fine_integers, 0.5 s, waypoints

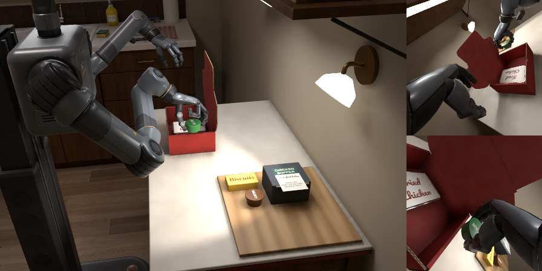R 448 108 132, 17 -26 -95, 97 21 12, 48, tips 17 14 124, 26 77 124, 6 78 124, -13 42 57. L 411 492 235, 31 -14 -94, -62 72 -31, 62, tips 17 -8 124, 27 -86 125, 6 -86 125, -13 -40 67. Base. Camera 312 -1103 770, 12 86 -49, 99 -16 -3
44787,10844,13172,17980,21890,-1383,4757,1686,1361,12363,2631,7719,12442,560,7817,12448,-1347,4199,5675,41117,49224,23492,-10327,26876,-3557,6187,1699,-779,12400,2715,-8617,12474,560,-8615,12463,-1312,-4032,6652,0,0,0

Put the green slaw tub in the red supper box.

44770,18746,8575,17618,22225,-1263,3263,1886,2461,12263,2642,7248,12384,560,7238,12344,-1342,4251,5671,41145,49166,23495,-10325,26877,-3573,6214,1706,-758,12398,2665,-8648,12459,560,-8605,12459,-1317,-4000,6754,-7,0,2
